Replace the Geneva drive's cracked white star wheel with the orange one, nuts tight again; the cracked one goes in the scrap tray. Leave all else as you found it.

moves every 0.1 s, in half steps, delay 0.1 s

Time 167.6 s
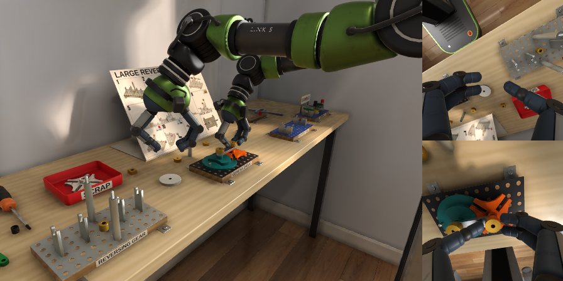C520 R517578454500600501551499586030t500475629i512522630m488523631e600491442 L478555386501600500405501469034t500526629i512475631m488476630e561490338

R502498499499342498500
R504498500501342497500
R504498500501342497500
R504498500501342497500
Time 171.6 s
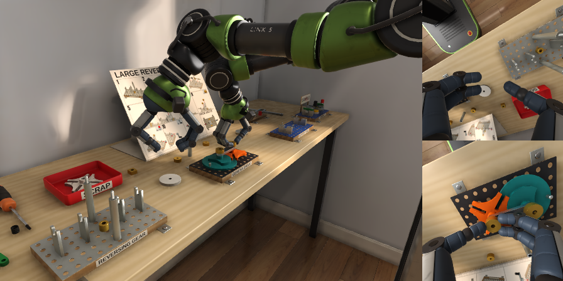C520 R517578454498600500409498459017t500482628i512516630m488516630e581486440 L478555386501600500405501469034t500526629i512475631m488476630e561490337

R501498497499658498500
R501498497499658498500
R501498497497658499500
R502498499497658499500
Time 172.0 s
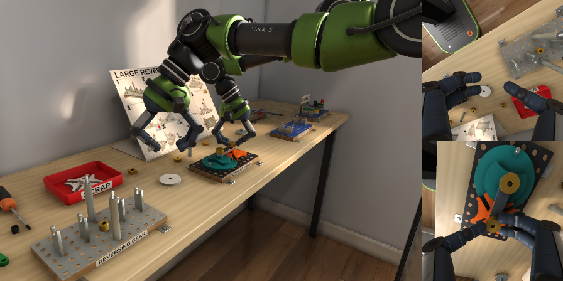C520 R517578454499600501411498546016t500482628i512516630m488516630e579485445 L478555386501600500405501469034t500526629i512475631m488476630e561490337

R502498499497658499500
R502498499497658499500
R502500499498658501500
R502500499498658501500
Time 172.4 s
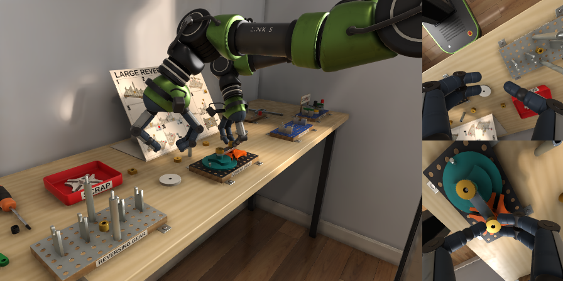C520 R517578454500600501481499598016t500482628i512516630m488516630e589488445 L478555386501600500405501469034t500526629i512475631m488476630e561490337

R502500499498658501500
R502500499498658501500
R502500499499658503500
R502498499499648503500
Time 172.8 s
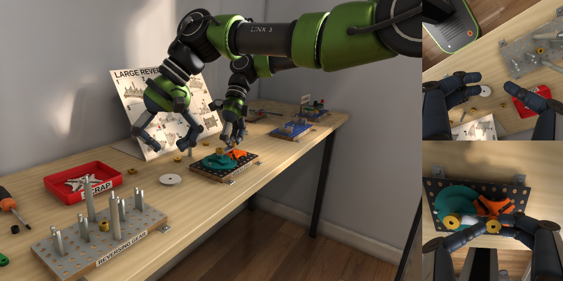C520 R517578454501600501565499576016t500482628i512516630m488516630e604491441 L478555386501600500405501469034t500526629i512475631m488476630e561490337

R502498499499632503500
R502500499499616503500
R502500499501570502500t500503499i500498499m500497498
R502500496501504502500t500499500i500499500m500499500
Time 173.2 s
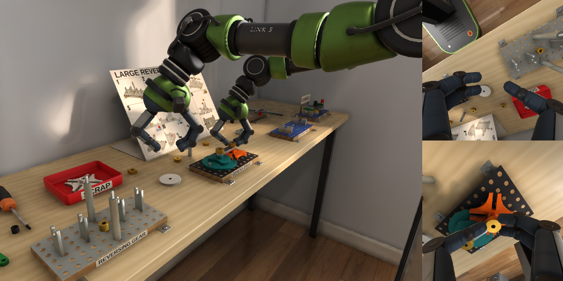C520 R517578454501600499598499517017t500482628i512516630m488517630e612492438 L478555386501600500405501469034t500526629i512475631m488476630e561490338

R502498496501444502500t500498500i500501500m500501500
R502500496503400501500t500497500i500503500m500503500
R501500497501372502500t500497500i500504500m500505500
R502498499501354502500t500494500i500507500m500507500
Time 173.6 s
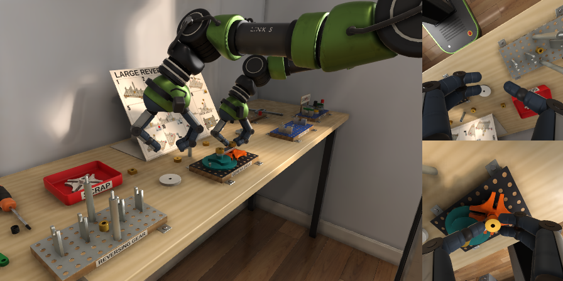C520 R517578454501600501582499557022t500479628i512519630m488519630e609492439 L478555386501600500405501469034t500526629i512475631m488476630e561490338

R500496500498346501500t500496500
R502496499500344500500t500497501
R502498499499342498500
R503498498499342498500t500499501
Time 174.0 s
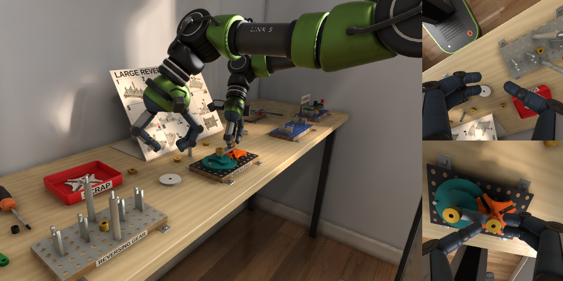C520 R517578454499600501509499600032t500475629i512524630m488524630e595490444 L478555386501600500405501469034t500526629i512475631m488476630e561490337

R504498500500342496500
R504498500501342497500
R503498501502342496500
R503498501501342497500
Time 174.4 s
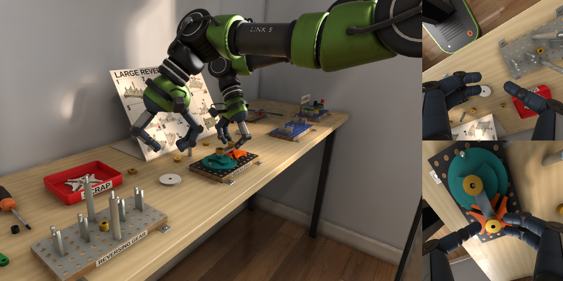C520 R517578454498600500428498569033t500474629i512524630m488524630e581486446 L478555386501600500405501469034t500526629i512475631m488476630e561490337

R503496501501342497500
R503496501501342497500
R502496499502344499500
R502498499502344499500
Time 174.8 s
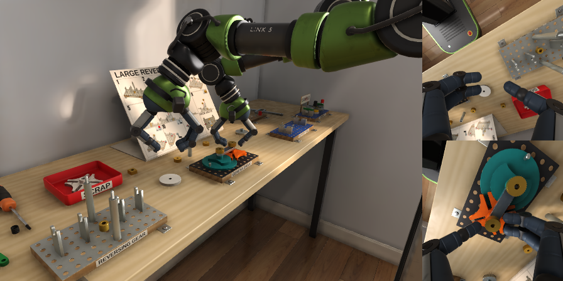C520 R517578454499600500400499497033t500474629i512524630m488524630e577485443 L478555386501600500405501469034t500526629i512475631m488476630e561490337

R502498499502344499500
R504500500503342498500
R503498501502342499500
R503498501503342501500
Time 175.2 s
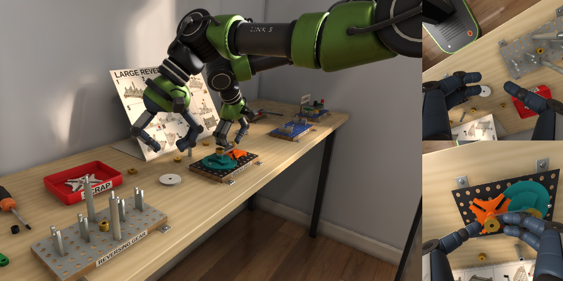C520 R517578454500600499449499414033t500474629i512524630m488524630e588488438 L478555386501600500405501469034t500526629i512475631m488476630e561490337

R503498501503342501500
R503500501503342501500
R503500501501344502500
R503498501501352502500t500508500i500492500m500492500
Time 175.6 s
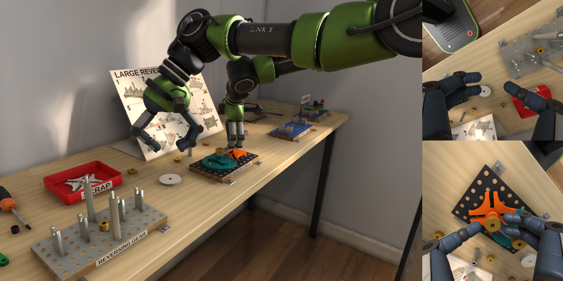C520 R517578454501600500536499407033t500474629i512524630m488524630e603491437 L478555386501600500405501469034t500526629i512475631m488476630e561490337

R502498499499368503500t500512500i500489500m500488500
R502498499499384503500t500509500i500492500m500492500
R500498500499410503500t500501499i500500499m500500499
R500498500500446504500t500503496i500500498m500501498
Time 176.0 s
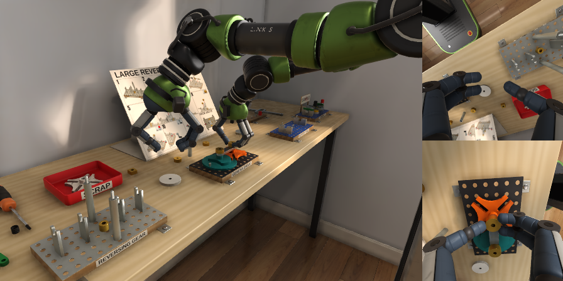C520 R517578454501600500588499452018t500481630i512516630m488516631e612492437 L478555386501600500405501469034t500526629i512475631m488476630e561490338

Rt500506495i500498498m500498498
hold
Rt500503499i500496499
R502500499500500500500m500497499
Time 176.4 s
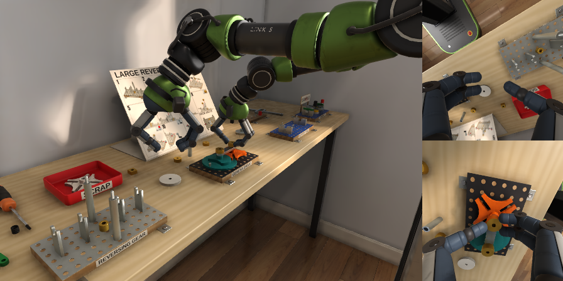C520 R517577454499600500592501461017t500483628i512517630m488517629e614492437 L478555386501600500405501469034t500526629i512475631m488476630e561490337

R503500498500506500500
R503500498499532498500
R503500498499564498500m500497499
R503500501500594500500t500504499i500496498m500497499
R503500501500618500500t500505498i500495498m500496499
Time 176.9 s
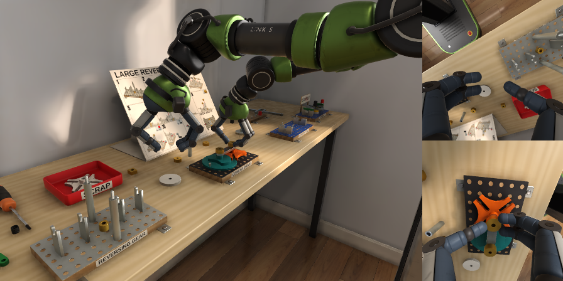C520 R517578454500600500586500449016t500483628i512517630m488516629e612492437 L478555386501600500405501469034t500526629i512475631m488476630e561490338

R503500501501638502500t500506498
R503500501503652501500
R503500501502658499500
R503500498502658499500m500496498
